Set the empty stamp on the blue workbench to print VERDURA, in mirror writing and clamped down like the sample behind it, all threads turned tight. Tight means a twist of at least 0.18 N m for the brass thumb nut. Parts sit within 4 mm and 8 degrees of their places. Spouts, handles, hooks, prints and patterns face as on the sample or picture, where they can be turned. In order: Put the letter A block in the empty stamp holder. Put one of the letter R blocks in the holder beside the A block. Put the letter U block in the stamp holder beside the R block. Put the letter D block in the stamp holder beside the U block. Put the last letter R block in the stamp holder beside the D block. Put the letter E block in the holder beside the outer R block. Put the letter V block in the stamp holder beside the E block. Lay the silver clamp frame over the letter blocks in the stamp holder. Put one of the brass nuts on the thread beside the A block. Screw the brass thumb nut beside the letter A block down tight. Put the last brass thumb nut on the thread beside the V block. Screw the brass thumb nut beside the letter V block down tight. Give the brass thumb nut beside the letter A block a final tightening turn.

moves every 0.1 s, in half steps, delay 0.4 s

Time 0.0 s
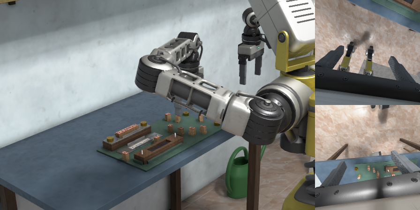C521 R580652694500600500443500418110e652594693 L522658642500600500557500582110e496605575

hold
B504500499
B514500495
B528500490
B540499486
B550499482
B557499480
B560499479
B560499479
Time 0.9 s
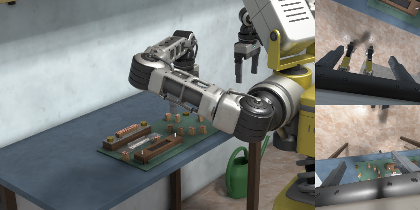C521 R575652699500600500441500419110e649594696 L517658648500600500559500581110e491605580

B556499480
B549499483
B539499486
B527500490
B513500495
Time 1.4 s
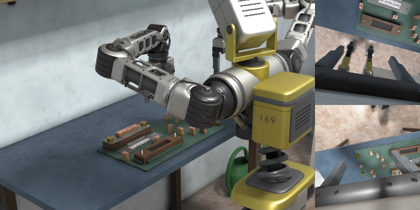C521 R559652720500600500435500424110e633594711 L497658674500600500565500576110e467605607

hold
hold
hold
hold
hold
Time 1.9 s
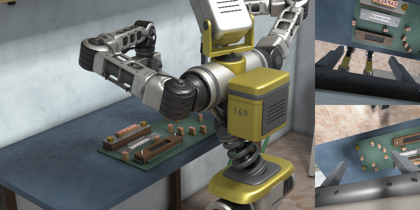C521 R552652731500600500432500426110e624594720 L488658688500600500568500574110e453605624

hold
R506512505500510500460 L495500487
R513526515500524500460 L488500470
R522544524500540500460 L477500450
R530560534500554500460 L471500431
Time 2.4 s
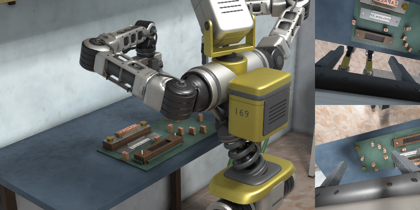C521 R552652730500600500432500426110e624594720 L488658687500600500568500574110e454605624

R535572538500562500467 L468500421
R537574539500566500500 L468500419
R539574540501566498500 L466500418
R538574542503566499500 L466500418e477500412
R534576540502566501500 L466500418
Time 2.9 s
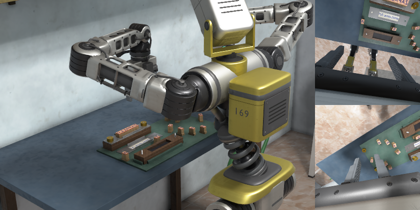C521 R557661736500600500414500449034e628601721 L484658676500600500568500574110e447605614

R530576540500566500500 L466498418
R516574545501564498500 L465500419
R500572547501564498500e490636507 L466500422
R476558542500562500500 L469500426
R445538532502558501500 L470500428
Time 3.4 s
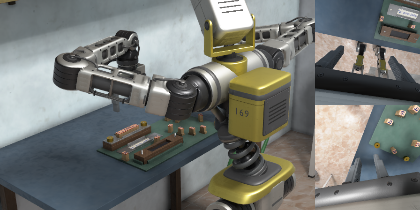C521 R568684748499600500401499515031e634617721 L474658652500600501568500574110e440606590

R425524524503560499500 L469500426
R413512521503564499500 L467500420
R412512518500564500500 L467500420
R420524515500562500500 L468500423
R444532511503552499500 L472500436
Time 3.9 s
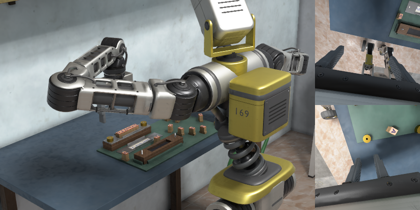C521 R561700759500600500427500568031e627647723 L465658631500600500568500574110e440612565

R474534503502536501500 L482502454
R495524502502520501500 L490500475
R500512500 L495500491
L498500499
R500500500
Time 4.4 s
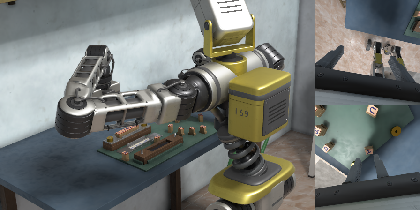C521 R543705763501600500470500595031e603662726 L457658612500600500568500574110e449619542

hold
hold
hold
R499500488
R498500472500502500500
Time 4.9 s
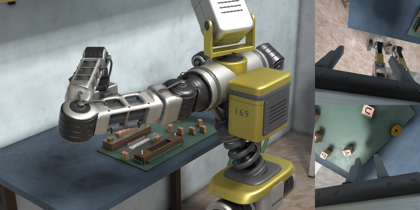C521 R542708763500600501478499598031e603664726 L456658609500600500568500574110e451620539

R495500454
R492502441500502500500
R493502448
R496500465497502501500
R499500484
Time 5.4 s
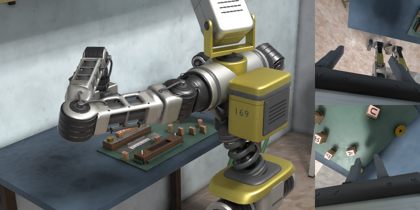C521 R541708759500600501479499598031e604664725 L456658609500600500568500574110e451620539

hold
R498502499500500500500
hold
hold
R500508500
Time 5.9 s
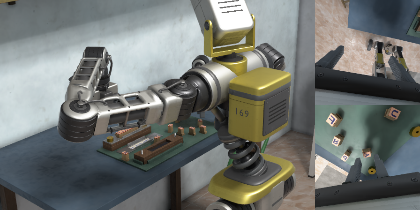C521 R540708749500600500480500598031e606666723 L456658609500600500568500574110e451620539

R501516498
R501528498
R500536500
R502532501
R500520500
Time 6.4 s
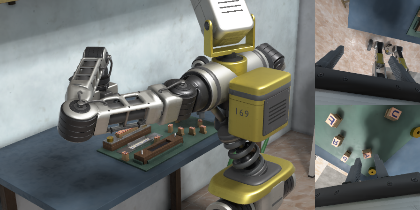C521 R540710749500600500480500598031e606666723 L456658609500600500568500574110e451620539

R500510500
hold
hold
hold
R500500500500500500469
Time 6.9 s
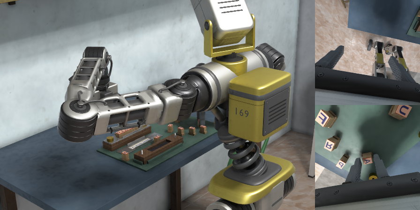C521 R540717749500600500480500598031e607668722 L456658609500600500568500574110e451620539

hold
hold
hold
hold
hold
R500490500
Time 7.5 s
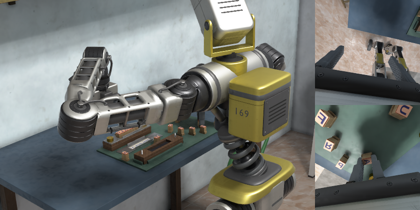C521 R540717749500600500480500598020e607668722 L456658609500600500568500574110e451620539

R500474500e496498503
R493450492500498500500e492492507
R481430475500492500500e489470524
R465432457501486498500e485458533
R449454434500482500500e467466529
R436478419500478500500e453476524
R432492415498474499500e441486519
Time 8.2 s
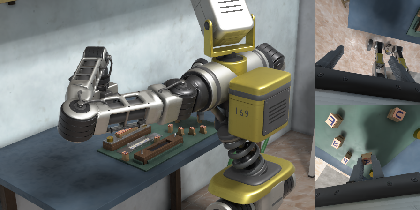C521 R539709747500600500479500598020e606667722 L456658609500600500568500574110e451620539

R430498414497474501500e432492512
R431500412499474502500e426496507
R432500413500474500500e421494503
R432500413500474500500e416496496
R430500414499474502500e411490492
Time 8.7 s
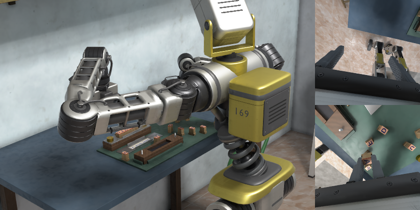C521 R523700728501600500459500591020e596660730 L456658609500600500568500574110e451620539

R430500414499474502500e408494484
R433502416500476500500
R437506418500478500500
R447508433499482502500
R463514456499488502500
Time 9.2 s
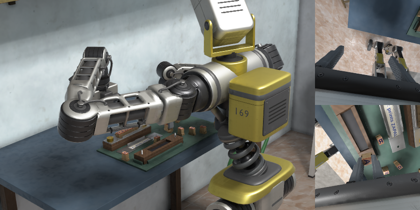C521 R504701704500600501438500578020e573658730 L456658609500600500568500574110e451620539

R481514475
R493508490500498500500
hold
hold
hold
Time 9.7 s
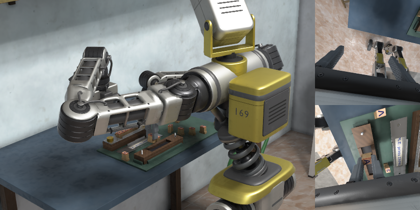C521 R490703686500600500426500567020e553659721 L456658609500600500568500574110e451620539

R501508503
R501518503
R499526502
R500528500
R500524500
R498518499
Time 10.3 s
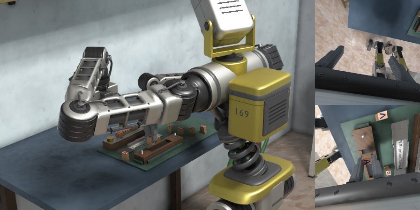C521 R490705686500600501426500567020e552660721 L456658609500600500568500574110e451620539

R496514498
R497512496
hold
hold
hold
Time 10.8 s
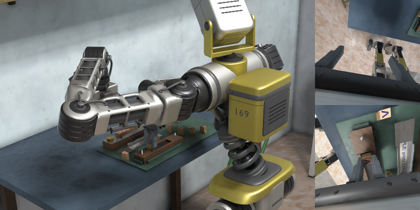C521 R490711686500600501426500567020e553662720 L456658609500600500568500574110e451620539

R500500500500500500512
hold
hold
hold
hold
hold
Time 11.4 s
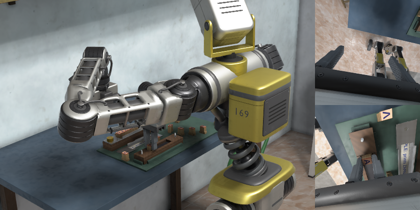C521 R490712685500600501426500567032e553662719 L456658609500600500568500574110e451620539

R501490503
R500474504
R503466517500478500500
R507470537498440499500
R509480551498412499500
R509490555500402500500
R510496553500398500500e525476523
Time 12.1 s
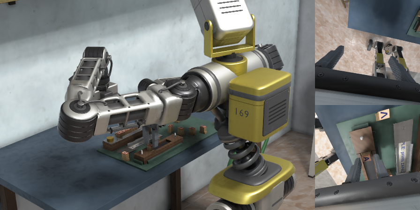C521 R490709686500600501424500565032e553661720 L456658609500600500568500574110e451620539

R510500553501398498500e525480518
R508504553500400500500
R508508554500402500500
R509514546500418500500
R505518531500446500500
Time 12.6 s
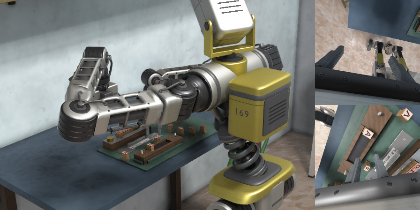C521 R492705700500600500401500486032e558653727 L456658609500600500568500574110e451620539

R503518517501470498500
hold
hold
hold
hold
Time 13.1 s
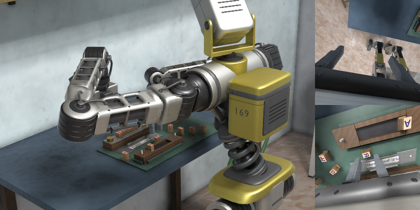C521 R494708712499600500434499425032e564649731 L456658609500600500568500574110e451620539

hold
R500508500
R500516500
R500528500
R500534500
R500528500
R500518500
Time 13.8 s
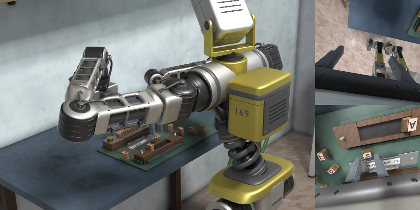C521 R494710712500600500436500423032e564649730 L456658609500600500568500574110e451620539

R500510500
hold
hold
hold
R499498502500500500468
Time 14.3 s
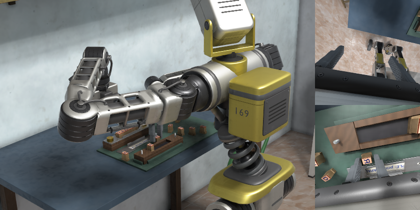C521 R494717712500600500436500423032e564652729 L456658609500600500568500574110e451620539

hold
R500500500
hold
hold
hold
R500490500
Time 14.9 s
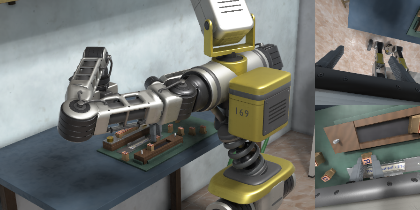C521 R494717712500600500436500423020e564652729 L456658609500600500568500574110e451620539

R500470500
R500450496500518500500
R499438484500548500500
R497440468500576500500
R496456456500594500500
R497476450500602500500
R497490446500604500500
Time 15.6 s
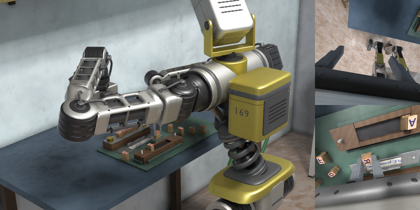C521 R494711712500600500432500427020e564650730 L456658609500600500568500574110e451620539

R496500443499602502500
R494506442499600502500e479536475
R496510452500586500500
R498514466500562500500
R498514481500538500500
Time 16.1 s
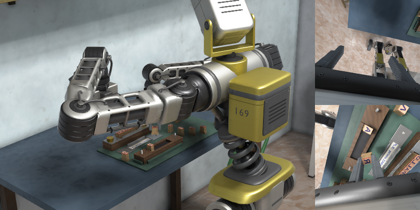C521 R493701698500600500401500513020e559651728 L456658609500600500568500574110e451620539

R499508493
hold
R500500500500500500500
hold
R500500500
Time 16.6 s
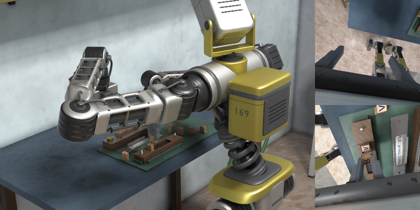C521 R493703688500600500426500567020e555658723 L456658609500600500568500574110e451620539

R502504501
R502514501
R501522503
R499528502
R500526500
R499520497
R498516499
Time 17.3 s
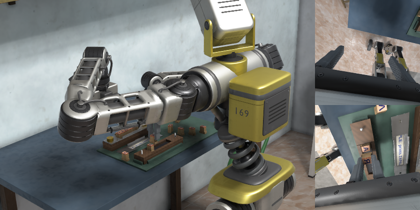C521 R493704688500600500426500567020e555659723 L456658609500600500568500574110e451620539

R496514498
R497510496
hold
hold
R500502500500502500512
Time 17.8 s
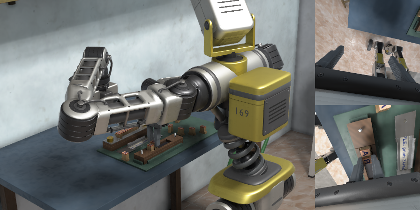C521 R493711689500600500426500567020e556661722 L456658609500600500568500574110e451620539

hold
hold
hold
R502496501
R503482504
